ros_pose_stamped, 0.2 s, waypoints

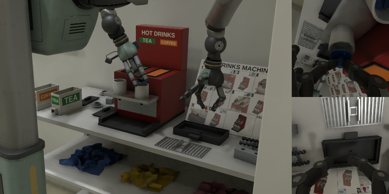R 524 -319 148, -2 3 -100, -6 100 3, 25, tips 0 -22 145, 23 103 129, 0 21 146, -23 103 129. L 475 -40 231, 28 -41 -87, 83 56 0, 6, tips 0 12 144, 23 -78 145, 0 -11 146, -23 -78 145. Base. Camera -630 -861 576, 77 56 -30, 59 -81 2
right_pose: {position: {x: 0.5240, y: -0.3191, z: 0.1484}, orientation: {x: 0.032, y: -0.999, z: -0.017, w: 0.007}}
right_gripper: {position: 0.0251}
right_thumb: {thumb_x: 0.0000, thumb_y: -0.0222, thumb_z: 0.1448}
right_index: {index_x: 0.0230, index_y: 0.1025, index_z: 0.1292}
right_middle: {middle_x: 0.0000, middle_y: 0.0206, middle_z: 0.1465}
right_ring: {ring_x: -0.0230, ring_y: 0.1025, ring_z: 0.1292}
left_pose: {position: {x: 0.4748, y: -0.0398, z: 0.2307}, orientation: {x: 0.452, y: 0.854, z: -0.121, w: 0.229}}
left_gripper: {position: 0.0060}
left_thumb: {thumb_x: 0.0000, thumb_y: 0.0124, thumb_z: 0.1442}
left_index: {index_x: 0.0230, index_y: -0.0784, index_z: 0.1451}
left_middle: {middle_x: 0.0000, middle_y: -0.0113, middle_z: 0.1458}
left_ring: {ring_x: -0.0230, ring_y: -0.0775, ring_z: 0.1454}
base: {forward: 0.0000, left: 0.0000, turn_left: 0.000}

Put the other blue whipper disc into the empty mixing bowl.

right_pose: {position: {x: 0.5243, y: -0.3198, z: 0.1479}, orientation: {x: 0.036, y: -0.999, z: -0.014, w: 0.010}}
right_gripper: {position: 0.0248}
right_thumb: {thumb_x: 0.0000, thumb_y: -0.0223, thumb_z: 0.1449}
right_index: {index_x: 0.0230, index_y: 0.1026, index_z: 0.1291}
right_middle: {middle_x: 0.0000, middle_y: 0.0207, middle_z: 0.1460}
right_ring: {ring_x: -0.0230, ring_y: 0.1026, ring_z: 0.1291}
left_pose: {position: {x: 0.4744, y: -0.0400, z: 0.2265}, orientation: {x: 0.451, y: 0.854, z: -0.121, w: 0.229}}
left_gripper: {position: 0.0000}
left_thumb: {thumb_x: 0.0000, thumb_y: -0.0011, thumb_z: 0.1384}
left_index: {index_x: 0.0230, index_y: -0.0783, index_z: 0.1452}
left_middle: {middle_x: 0.0000, middle_y: 0.0094, middle_z: 0.1358}
left_ring: {ring_x: -0.0230, ring_y: -0.0774, ring_z: 0.1454}
base: {forward: 0.0001, left: -0.0006, turn_left: 0.000}
